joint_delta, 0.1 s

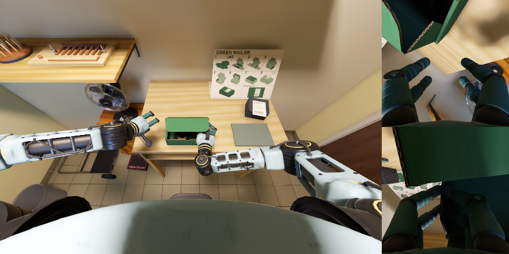R joints 46 27 -104 105 -33 -94 27, 472 -77 971, 96 -12 -26, 15 98 12, 0, tips 18 -11 130, 19 2 128, -19 5 130, -19 -9 127. L joints 75 72 -107 136 15 -53 38, 456 193 1030, 70 -18 -70, -35 76 -55, 49, tips 19 33 131, 19 -33 131, -19 -33 131, -19 33 131. Torso joints 839. Base. Head 0 58. Camera 122 1 1524, 53 0 -85, 0 -100 0

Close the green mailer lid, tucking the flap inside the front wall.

R500501500502498499501500t500517492i500481487m500478487r500514492 L604424578436907406527499i500500500m500501500r500500500 T499
